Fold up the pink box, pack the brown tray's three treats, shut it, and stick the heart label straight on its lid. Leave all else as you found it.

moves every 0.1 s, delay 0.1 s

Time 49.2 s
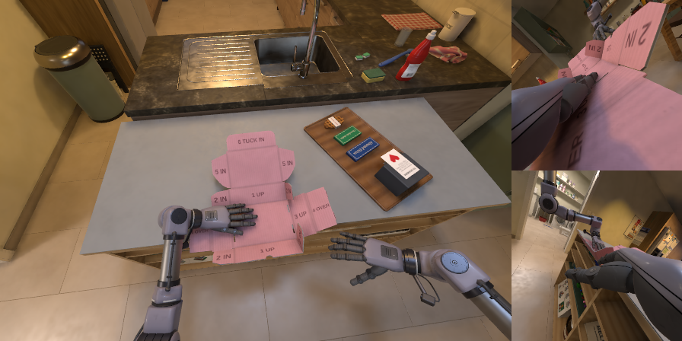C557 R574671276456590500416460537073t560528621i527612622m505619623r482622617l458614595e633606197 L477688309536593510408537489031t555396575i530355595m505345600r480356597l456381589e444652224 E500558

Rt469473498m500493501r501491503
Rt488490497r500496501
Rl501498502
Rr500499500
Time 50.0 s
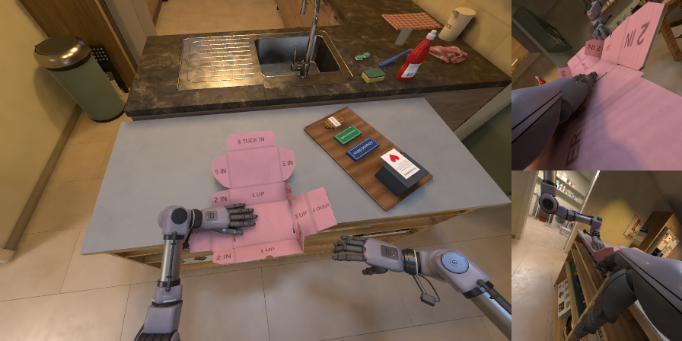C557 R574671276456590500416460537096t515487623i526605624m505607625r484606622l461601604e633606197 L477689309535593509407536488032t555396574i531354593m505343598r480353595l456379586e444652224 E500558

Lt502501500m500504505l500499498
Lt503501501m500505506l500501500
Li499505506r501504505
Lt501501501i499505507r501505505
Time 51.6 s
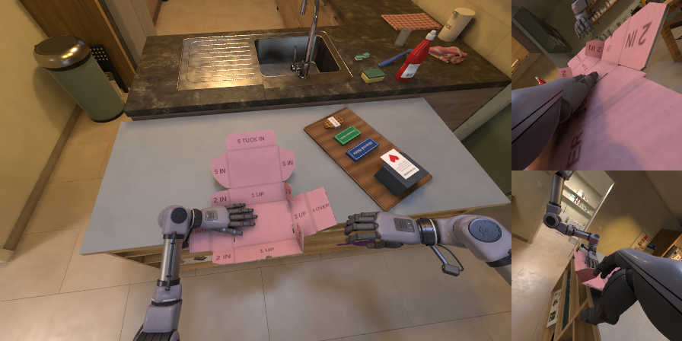C557 R573646288455589501413455519063t515509624i524584625m505590625r485590622l463587609e636600207 L477689309536593509408537489031t556396574i530355595m505345600r480355597l456378586e443652225 E500558

R454487522505492502500t500511500i499489500m500490500r501489500l502491500 Lm500512512l500500499
R450494520505493501500t500503500i500495500m500490500r501490500l502490500 Li498512512l500501501
R450496519504493501500t500502500i500496500m500495500r500495500l501497500 Li498513513m500512512l500499499
R449495519504493501500t500502500m500495500r500495500l501497500 Lm500513513
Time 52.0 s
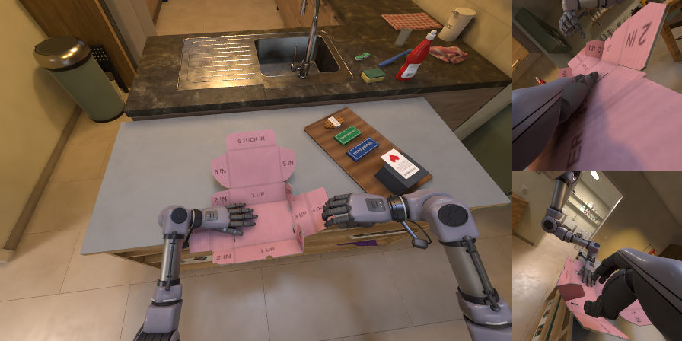C557 R553640298452588502412452504041t515519624i523574625m505576625r487576622l466576610e616628221 L477689309536593509408537489031t557396574i530356595m505345600r480355597l456379586e443652225 E500558

R448495519504493502500m500496500l501497500 Lt499500500
R449499518504493502500t500504500i500497500m500499500 Li498513513m500513513r501506507
R451504517504494501500t500499500i500499500m500499500l500501500
R456517514503495501500t500501500l500500499 Li498514514m500514513
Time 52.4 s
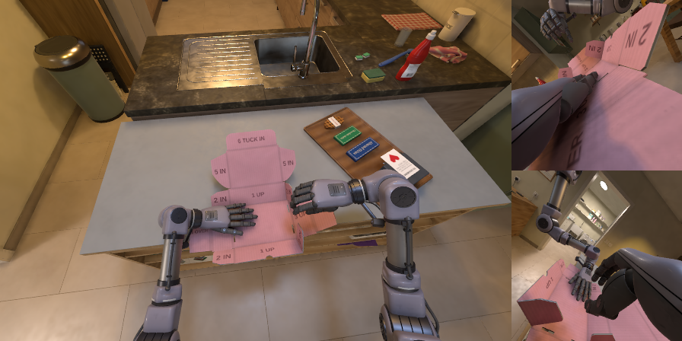C557 R531639307450586502414450492035t515522624i523571625m505573625r487573622l467573610e584643237 L477688309536593509408537489031t556396574i530356596m505345601r480355598l456378586e443652225 E500558

R464532509502497500500i500501500 Lm500514514
R471544504t500501500i500501500l500499500 Lr501506506
R478549501501500500500 Li498514514
R484548499 Lm500514514
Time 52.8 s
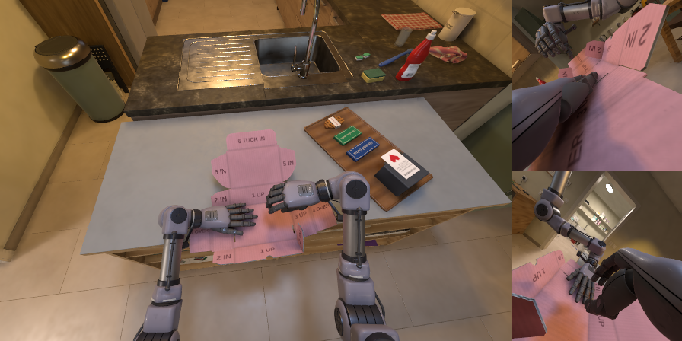C557 R516653312449586502414450487035t515522624i523572625m505572625r487572622l467573609e560646241 L477688309536593509408537489031t556396574i530356596m505346601r480356598l456378586e443652225 E500558

R488542499 Li498514513
R493532498 L495505494i498513512m500514513
R498523498 L494496493
R500513498 L493489494i498513512m500513512
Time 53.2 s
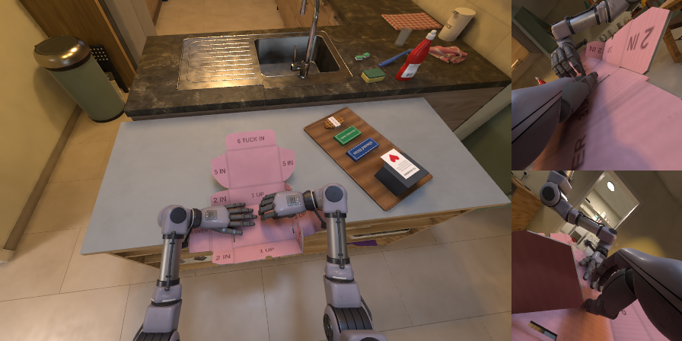C557 R512669312449586502415450487034t515523624i523572625m505572625r487572622l467573609e553648238 L477688308536593509408537489029t556396574i530358598m505347603r480357599l456378586e443652225 E500558

Rt499492502 L490484495m500510509
Rt499487503 L480483495499500504500i499505504r500496496
Rt499485503 L469484493498499502500i500496497m500499499r499495494
Rt500483504 L464488489495494500500i501489490m500492493
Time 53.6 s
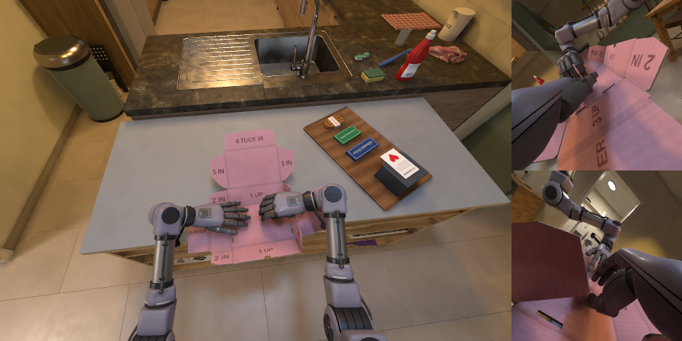C557 R512670312450586503414450486025t515532622i523572625m505572625r487572622l467573609e553648238 L470680307531595507406532488017t556396574i529369609m505359614r480359601l456378586e441652224 E500558

Rt500481504 L466492485492490499500i501489490m500490491r500498498
Rt499479503 L469494483491487498500m500491491
Rt499478503 L470495483491486498500i500498497
Rt499476503 L471496482490487498500
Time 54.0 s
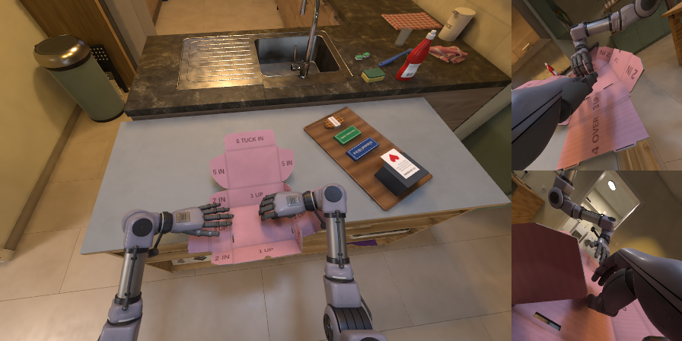C557 R512670312450586503414450486026t516530623i523572625m505572625r487572622l467573609e553648238 L458677301532595502409531473028t556397574i530357598m505349605r480356598l456378586e422650217 E500558

Rt499475503 L471496483490487497500
Rt499474502 L471496483490486497500i500501500
Rt499472502 L472496483491486498500i500501500
Rt498471501 L482498489494491499500i500496495
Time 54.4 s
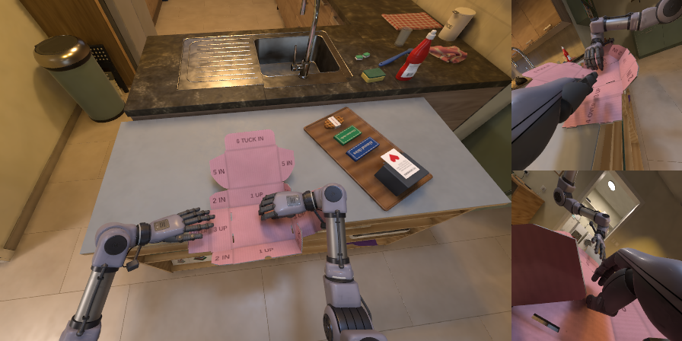C557 R512670312450586503414450486028t516529623i523572625m505572625r487572622l467573609e553648238 L444674293536593495420528447027t556396574i530361603m505347602r480356598l456378586e402643206 E500558

Rt498470501 L493500495
Rt498469501
Rt498468501
hold
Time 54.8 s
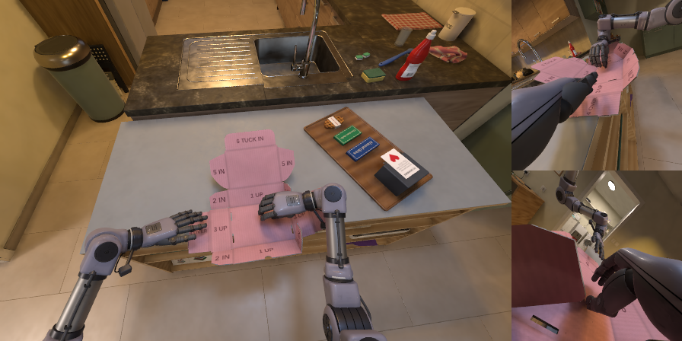C557 R512669312449586503414450486030t516527624i523572625m505572625r487572622l467573609e553648238 L441674291537593493423527442028t556396574i530360601m505347602r480356598l456378586e395639202 E500558

Rt498467500 Li500501500
Rt497466500 Li500497496
L500501498
Rt497465499
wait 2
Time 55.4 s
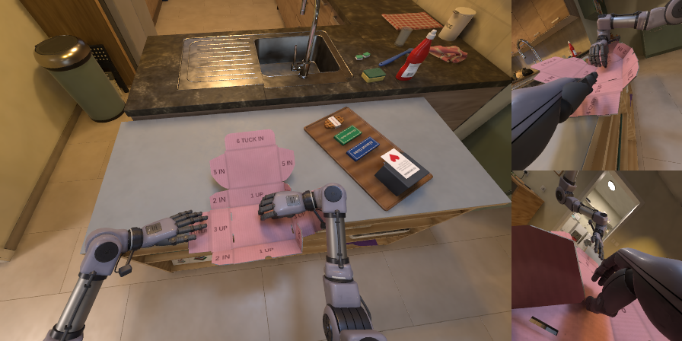C557 R512669312449586503414450486031t516526623i523572625m505572625r487572622l467573609e553648238 L441674291537593493423527442028t556396574i530360601m505347602r480356598l456378586e395639202 E500558

Rt497468500 Li500501500
Rt498470500 Li500497496
Rt498471500
Rt498473500
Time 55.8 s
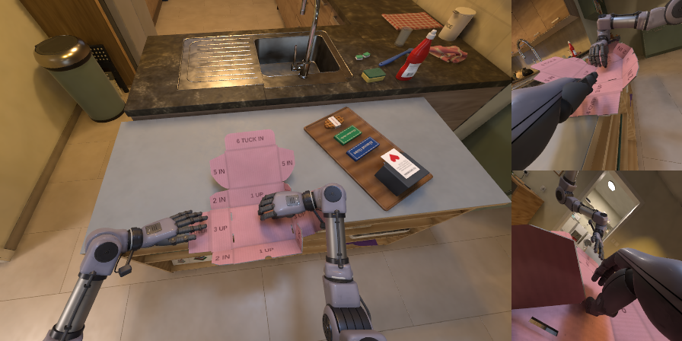C557 R511669312449586503414450486032t516525623i523572625m505572625r487572622l467573609e553648238 L441674291537593493423527442027t556396574i530361602m505347602r480356598l456378586e395639202 E500558

Rt498474501
Rt498475501 Li500501500
Rt499476502 Li500497497
Rt499477502
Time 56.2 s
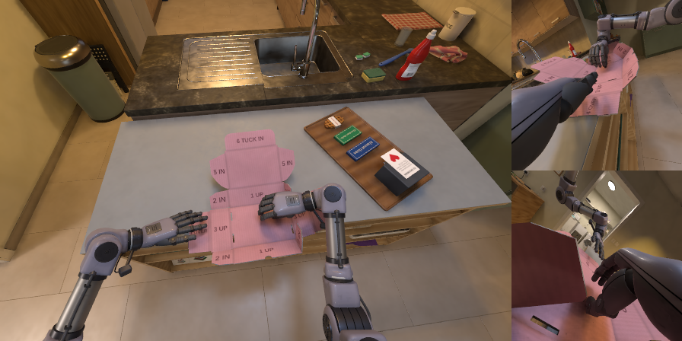C557 R511670312449586503414450486031t516526621i523572625m505572625r487572622l467573609e553648238 L441674291537593493423527442028t556396574i530360601m505347602r480356598l456378586e395639202 E500558

Rt499478502
Li500500499
Li500500499
Rt499478502 Li500500499
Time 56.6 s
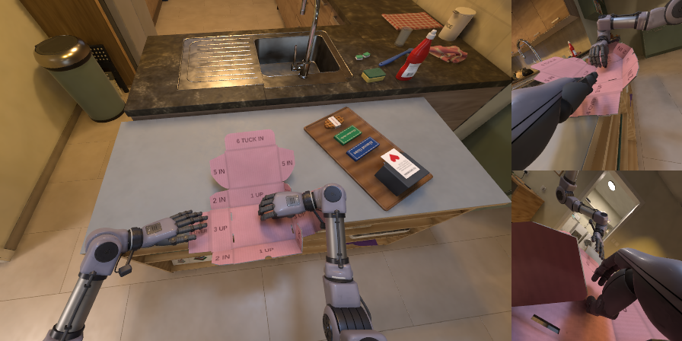C557 R512670312449586503414450486030t516527621i523572625m505572625r487572622l467573609e553648238 L441674291537593493423527442029t556396574i530358599m505347602r480356598l456378586e395639202 E500558

Li500497496
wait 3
Rt500479503
hold
L500501499
L496505510505501502500
L491511525512501505500
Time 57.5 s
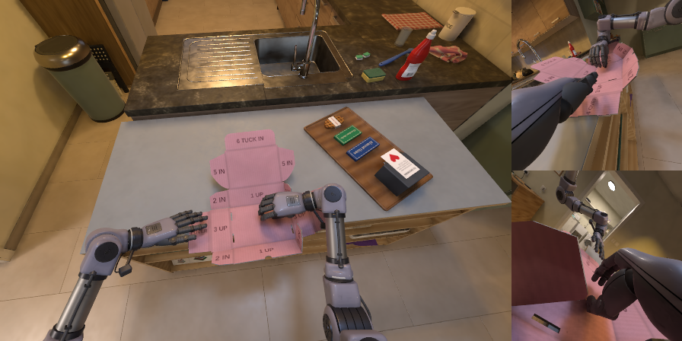C557 R512670312449586503414450486030t516527621i523572625m505572625r487572622l467573609e553648238 L441674291537593493423527442028t556396574i530360601m505347602r480356598l456378586e395639202 E500558

L489514534516501506500
Rt500478503 L488515537516502507500
L489515540513502506500
Rt500477503 L492514543510501504500
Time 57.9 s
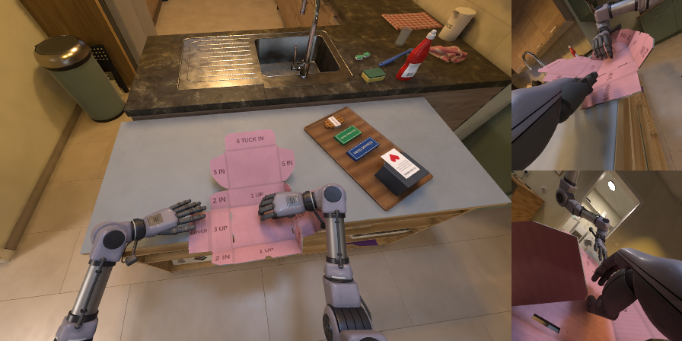C557 R512670312449586503414450486030t516527621i523572625m505572625r487572622l467573609e553648238 L436679306529595512419531450028t556396574i530360601m505347602r480356598l456378586e401642209 E500558

Rt500476503 L499512544
Rt500475503 L507510540
Rt500475503 L517505524498499500500i500501500
Rt499474503 L526500505495498498500i500497496
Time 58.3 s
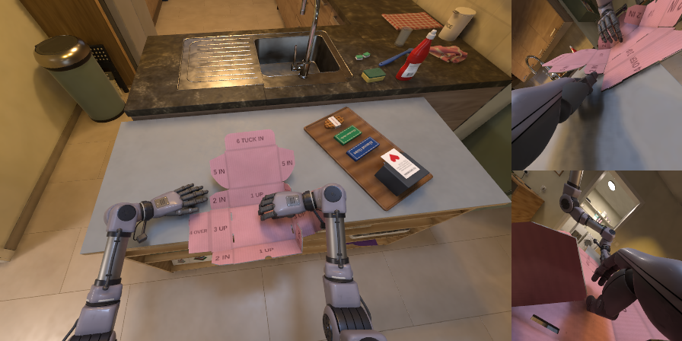C557 R512670312449586503414450486030t516527622i523572625m505572625r487572622l467573609e553648238 L435685325527594520418533454028t556396574i530360601m505347602r480356598l456378586e412645227 E500558

L522496490491497496500
Rt498473502 L512493483487497494500
Rt499471502 L505490481484496493500
Rt499471502 L504490481484496493500
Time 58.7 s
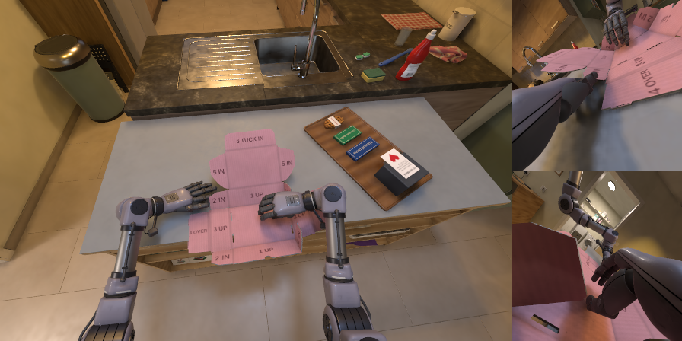C557 R512670312449586503414450486029t516528622i523572625m505572625r487572622l467573609e553648238 L443683323531595509421531447028t556396574i530360601m505347602r480356598l456378586e418646229 E500558

R501509497t498470502 L505491481484496492500i500496495
L505491481484496492500i501496494
Rt498469501 L506490482484496493500i501496494
Rt498468501 L507489484484496493500i500497494
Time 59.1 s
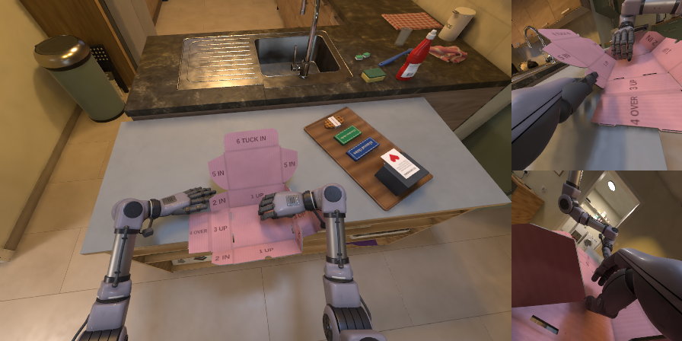C557 R512670312449586503414450486030t516527623i523572625m505572625r487572622l467573609e553648238 L446679315542590488428525435028t556396574i530359600m505347602r480356598l456378586e415646226 E500558

L508489486484496493500
Rt498468501 L510489488485495493500i500500498
L511489488485494494500i500499497
Rt497467500 L512488488484494494500
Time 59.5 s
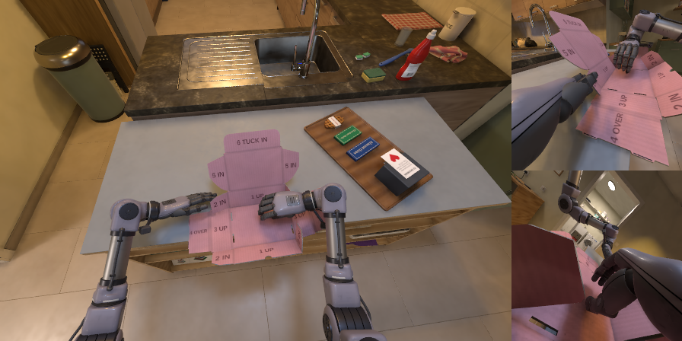C557 R511669312449586503414450486031t516526623i523572625m505572625r487572622l467573609e553648238 L450673308552580471435515425029t556396574i530357596m505347602r480356598l456378586e413646225 E500558

L512487488484495494500i500498497
Rt497467500 L513486488485495494500
L516484487486495494500i500499499
Rt497469500 L519481487487495494500i500499500
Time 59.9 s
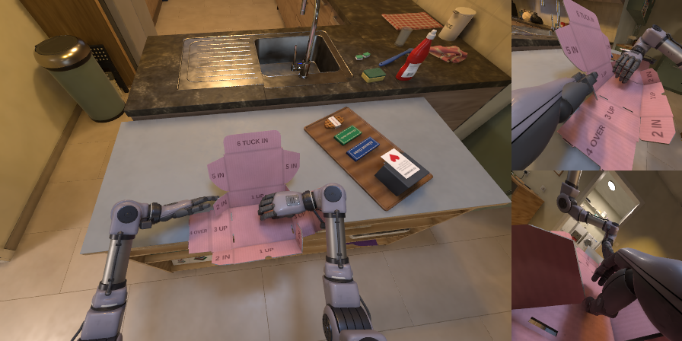C557 R511669312449586503414450486032t516525623i523572625m505572625r487572622l467573609e553648238 L455667303562567459443501418030t556396574i530356594m505347602r480356598l456378586e414646223 E500558

L520480488488495494500
L521480490489496494500i500500501
L524486496490496495500i500502503
Rt498471501 L529491503490496495500i500502504
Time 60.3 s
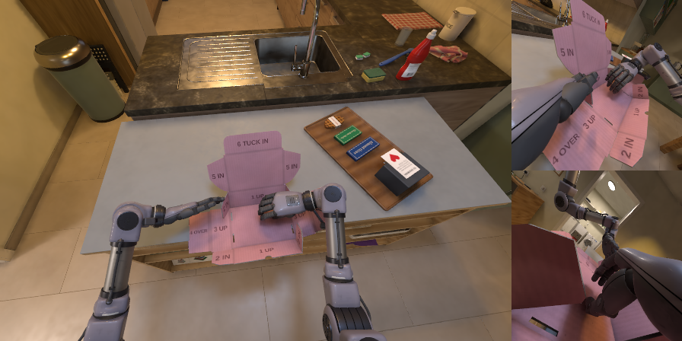C557 R511670312449586503414450486032t516525622i523572625m505572625r487572622l467573609e553648238 L464658298570553453450490414030t556396574i531355594m505347602r480356598l456378586e416648220 E500558

Rt498472501 L530496509490495497500
Rt498473501 L529498514490493500500i500500501
Rt498474501 L527501516490491502500
Rt498474501 L525504517491491503500
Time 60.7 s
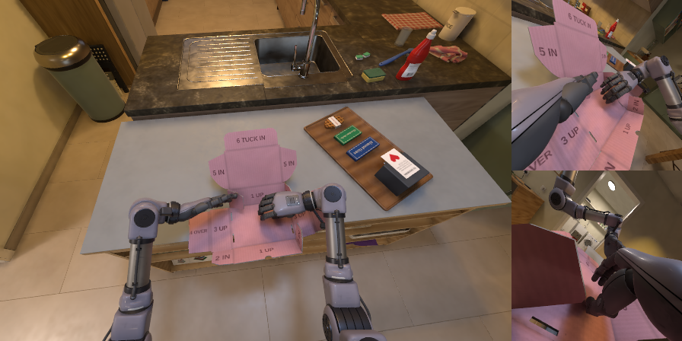C557 R511670312449586503414450486031t516526622i523572625m505572625r487572622l467573609e553648238 L476655302577543452457478412030t556396574i530357597m505347602r480356598l456378586e430651224 E500558

Rt498475501 L517504511494494503500
Rt499475501 L506502503r500499499
Rt499476502 L492500494503503499500
Rt499477502 L481499488508507498500
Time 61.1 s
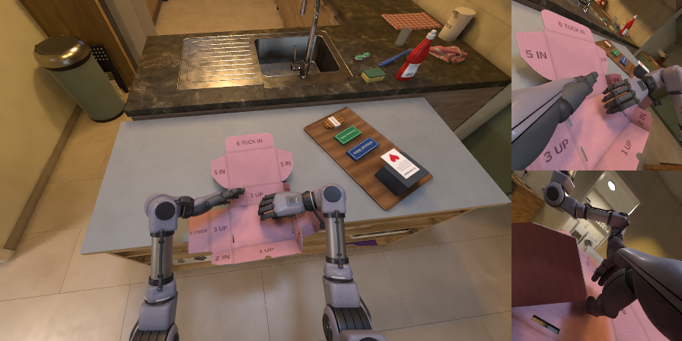C557 R511670312449586503414450486031t516526621i523572625m505572625r487572622l467573609e553648238 L483656307580541455466469411030t556396574i530356597m505347602r480356598l456378586e442651228 E500558

Rt499477502 L475499485510509498500
Rt499478502 L475500486509509498500
L477502489508507499500
Rt500479502 L478505493507505500500
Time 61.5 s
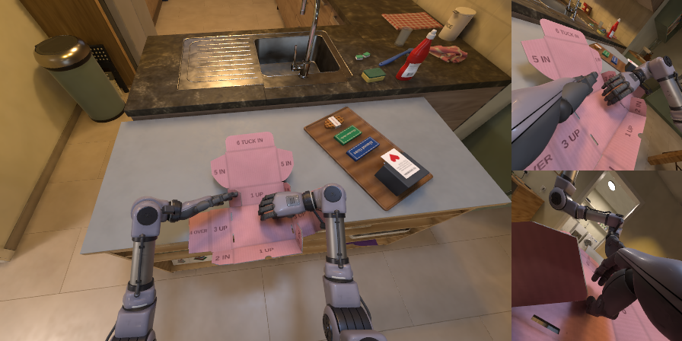C557 R512670312449586503414450486031t516526621i523572625m505572625r487572622l467573609e553648238 L474655302575545452455481413030t556396574i530356597m505347602r480355597l456378586e428650224 E500558

L480507496506504501500
L479508497506503502500
Rt500480503 L478512501508504504500
L477517506512506506500
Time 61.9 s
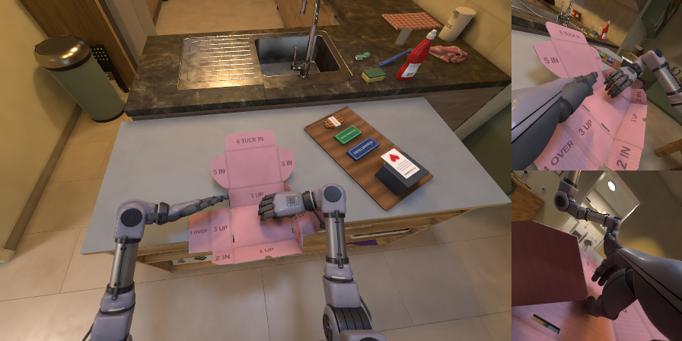C557 R512670312449586503414450486031t516526620i523572625m505572625r487572622l467573609e553648238 L464658300571551452450490414030t556396574i530356597m505347602r480355597l456378586e417648222 E500558

Rt500481503 L478518509514506506500
Rt500481503 L479519507515506506500
Rt500480503 L481515490513505505500
L485509470509504503500
